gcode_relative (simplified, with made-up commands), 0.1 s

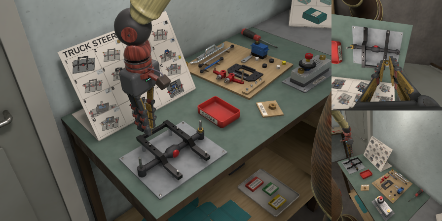R 446 452 1031, 0 -1 -100, -25 97 -1, 15. Base. Camera -200 773 1621, 68 -40 -61, -55 -83 -7

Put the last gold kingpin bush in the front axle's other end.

G91 G1 X-6.3 Y13.5 Z-6.9 A0.0 B0.0 C0.0 S12.6
